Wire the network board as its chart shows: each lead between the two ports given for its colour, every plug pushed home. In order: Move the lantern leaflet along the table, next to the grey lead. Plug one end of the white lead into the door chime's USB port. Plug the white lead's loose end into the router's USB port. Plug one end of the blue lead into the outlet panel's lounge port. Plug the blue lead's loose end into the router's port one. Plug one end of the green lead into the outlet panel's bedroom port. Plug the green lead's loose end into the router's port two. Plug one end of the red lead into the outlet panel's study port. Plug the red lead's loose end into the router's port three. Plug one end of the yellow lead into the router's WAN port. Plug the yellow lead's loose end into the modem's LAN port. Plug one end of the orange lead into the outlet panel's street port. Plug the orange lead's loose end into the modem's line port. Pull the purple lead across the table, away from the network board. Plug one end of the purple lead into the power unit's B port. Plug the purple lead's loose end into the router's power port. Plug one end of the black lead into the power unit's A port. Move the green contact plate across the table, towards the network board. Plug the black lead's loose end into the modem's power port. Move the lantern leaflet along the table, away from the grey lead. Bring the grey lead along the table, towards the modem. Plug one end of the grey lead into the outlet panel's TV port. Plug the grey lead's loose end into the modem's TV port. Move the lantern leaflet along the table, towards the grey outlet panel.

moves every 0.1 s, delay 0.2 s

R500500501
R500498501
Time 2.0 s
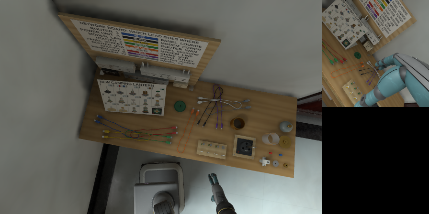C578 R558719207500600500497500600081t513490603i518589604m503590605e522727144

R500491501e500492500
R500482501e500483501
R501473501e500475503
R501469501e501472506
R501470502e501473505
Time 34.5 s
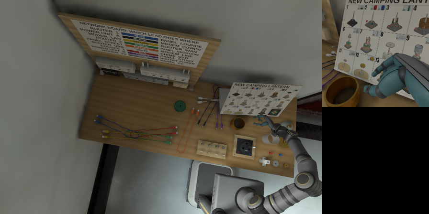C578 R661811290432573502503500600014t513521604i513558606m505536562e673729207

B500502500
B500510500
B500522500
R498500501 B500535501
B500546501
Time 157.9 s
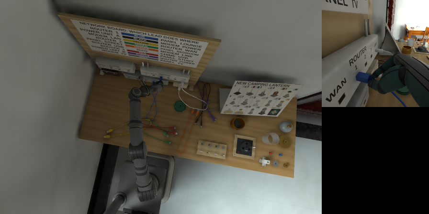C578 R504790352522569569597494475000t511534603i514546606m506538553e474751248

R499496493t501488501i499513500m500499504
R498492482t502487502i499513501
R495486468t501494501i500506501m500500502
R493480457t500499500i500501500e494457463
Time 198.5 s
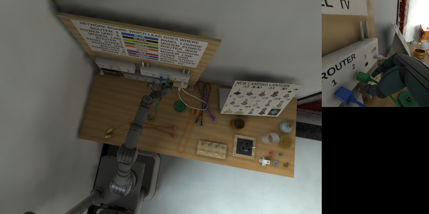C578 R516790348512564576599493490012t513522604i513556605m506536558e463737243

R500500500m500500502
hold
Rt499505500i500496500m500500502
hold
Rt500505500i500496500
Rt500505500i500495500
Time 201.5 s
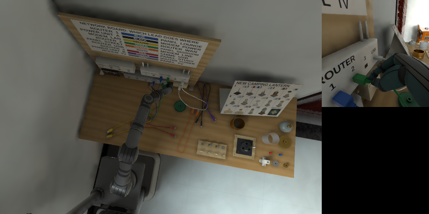C578 R517790349514564575599493488000t508541601i517540603m506538553e464739244

hold
R491502514
R490502514
R489502514
R489502515
hold
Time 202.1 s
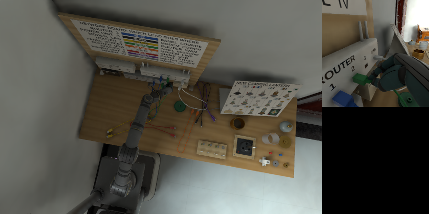C578 R517790349514564575599493488000t508542601i517540602m506538553e464740245

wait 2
R496501508500499501500t505505498i499492497m500500501
R501500502500500500500t505495501i498500500m500499504
R503500500t505483503i498512502m500499507
R503500498t505480504i497517503m499501506
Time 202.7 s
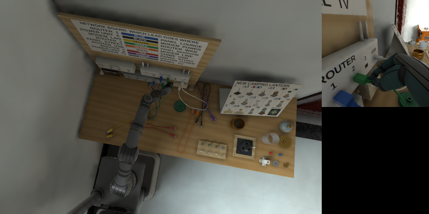C578 R517790349514564576599493488000t507542601i516541603m506538553e464740245

R500496491t507479504i497518503m499500505
R497491481t506485502i498509501m500500502
R494485467t503493500m500500501
R493480458t500500499m500500501
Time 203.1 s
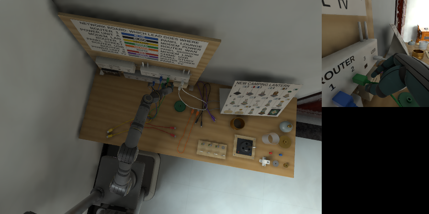C578 R517790348514564576599492488013t512522605i513556605m505537560e463738244

R492477453t499503500
R492478454
R494484467t499502500m500499501
hold
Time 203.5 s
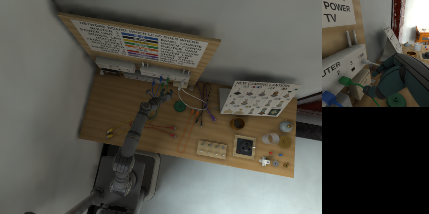C578 R515783334514564576599492488016t513519604i513558605m505537562e460729233

hold
hold
hold
R497498479500503500500
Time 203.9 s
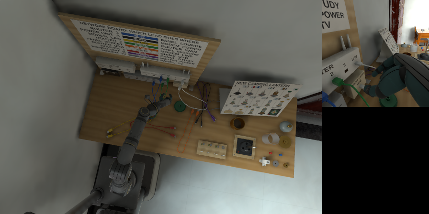C578 R514780328514564576599492488014t513521604i513558605m505536562e458724226

R493498459500506501500
R492503450500513501500
R493511456500518501500
R495520468500523501500
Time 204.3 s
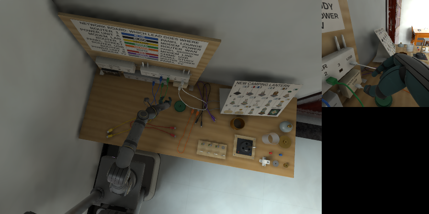C578 R512780320517564575598493484014t513521604i513558605m505536562e456722222

R497523475500525501500
R497523479500525501500
R498524481500525502500
R498523482500525501500
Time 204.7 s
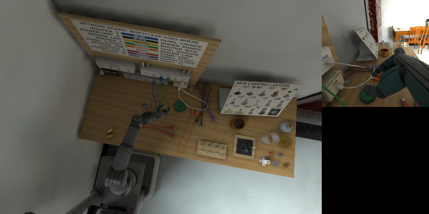C578 R511785309534564569592494460014t513521604i513558605m505536562e453721219

R498524482500525501500
R498524482500525501500
R498524482500525501500
R499523482501525501500
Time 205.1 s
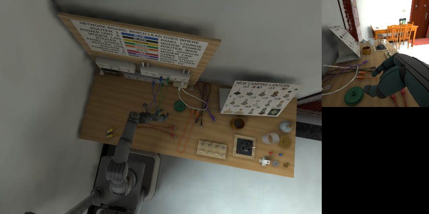C578 R511793302551564557577496436014t513521604i513558605m505536562e454724225

R499523483501525501500
R499523483501524501500
R499523483500524501500
R499523483501524501500
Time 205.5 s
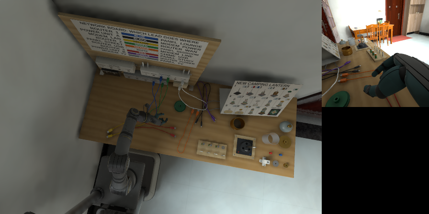C578 R511801296565564541556497417014t513521604i513558605m505536562e455728233

R500523483501525500500
R500523482501525500500
R500523482501525500500
R500523482501524501500
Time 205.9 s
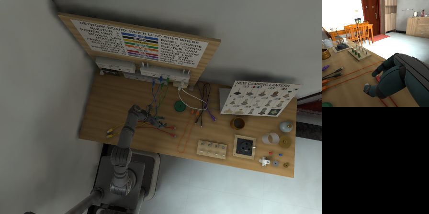C578 R511809290573564523530499405014t513521604i513558605m505536562e456734241

R500522484501523501500
R500516489500517501500
R500508494500509500500
hold
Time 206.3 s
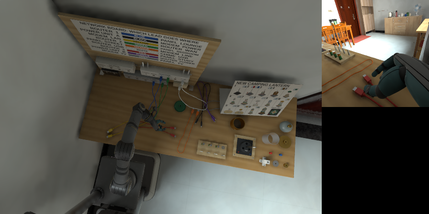C578 R510816283576564503503500400014t513521604i513558605m505536562e459740247

hold
hold
R511511500500502500500
R521522500500504500500
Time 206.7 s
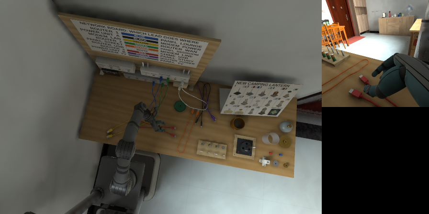C578 R510818282577564499499500400014t513521604i513558605m505536562e460743248

R529532500500506500500
R530534501500506500500
R527534501500506500500
R523532501500505500500
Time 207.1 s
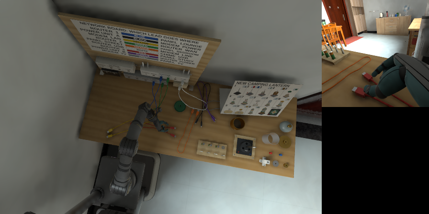C578 R517825282577564495494500400014t513521604i513558605m505536562e463747251

R516526500
R509520500
R504511499
hold
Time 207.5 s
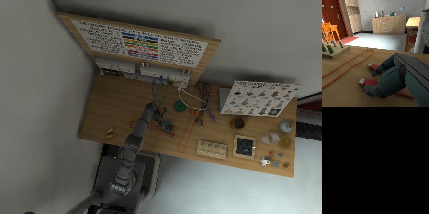C578 R524835282576564490488499401014t513521604i513558605m505536562e468758255

hold
R500500500
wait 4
R500500500
hold
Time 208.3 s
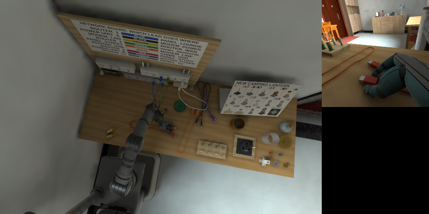C578 R524837282576564491488500401014t513521604i513558605m505536562e468760256

hold
Rt499504500i500494500
R500500500
Rt500504500i501494500
Rt500504500i501494500
Rt500504500i501494500
R500500500t499500500i500498500
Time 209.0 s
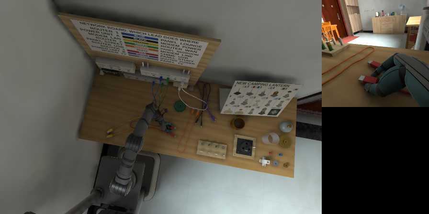C578 R524837282576564491488500401007t513524604i513552606m505536562e468760256

Rt500508498i501492497m500500499
Rt501515495i503485494m500500497
Rt501512496i502489495
Rt500509497i500492497m500500497
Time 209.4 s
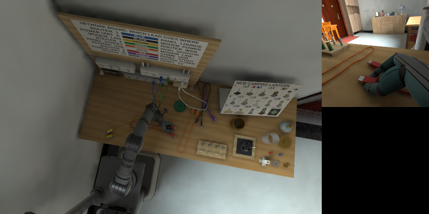C578 R524837282576564491488500401005t513525605i513549606m505536562e468760256

Ri500492497m500500497
hold
Rm500500497
hold
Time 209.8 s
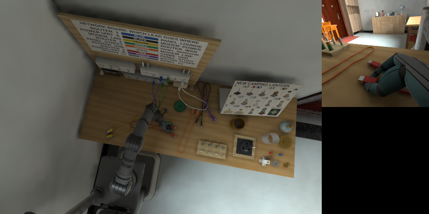C578 R524837282576564491488500401005t513526604i513550605m505536558e468760256

R500493500
R500479500m500500498
R500461500500497500500
R501445499500492500500
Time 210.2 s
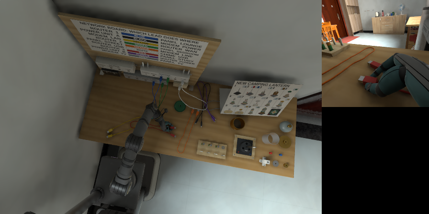C578 R524836282576564491488500401005t513526604i514550605m505536556e468760256

R497442501500486500500m500501498
R490449506500481500500
R480464514500478500500t501509498i501491497
R471479522500476500500t501508498i501492497
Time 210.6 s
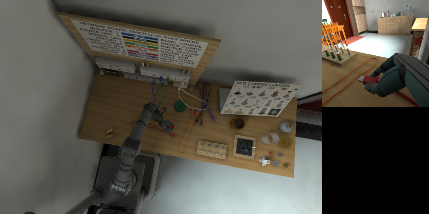C578 R524819283577564499499500400005t513526604i514550605m505537553e466748251

R464490528500475500500
R459496532500475500500
R457498534500475500500
R456499535500475500500
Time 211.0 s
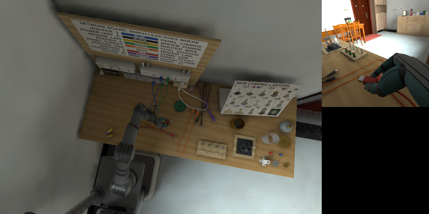C578 R514812290574564520526500403005t513526604i513550605m505537553e460738245

R456500535500475500500
R456500535500475500500
R456500535500475500500
R456500535500475500500
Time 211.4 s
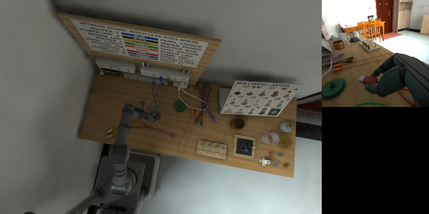C578 R499812303565564540552500415005t513526604i513550605m505537553e454736244

R457500535500475500500
R458500535500475501500
R463502537500475501500
R469505539500475501500t502511497i502490497
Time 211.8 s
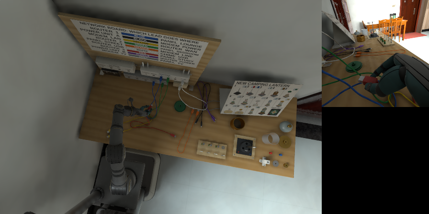C578 R484812315552564557574499433005t513526604i513550605m505537553e449736244

R479509542501475500500t502513496i502488496
R490514545501475500500t502515495i502486495
R501517550501476500500t502516494i502484493
R509519557500478500500t502518494i503482493
